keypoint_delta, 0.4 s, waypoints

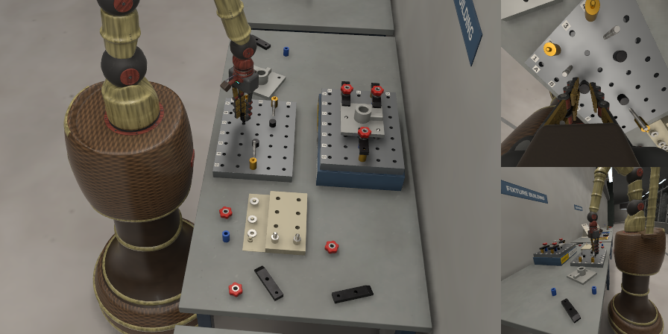R -27 1348 1459, -1 100 0, 74 0 -67, 22. Base. Camera 1427, 0 74 67, 100 0 0

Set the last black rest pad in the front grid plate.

R499515500507499493494499505 B500500500
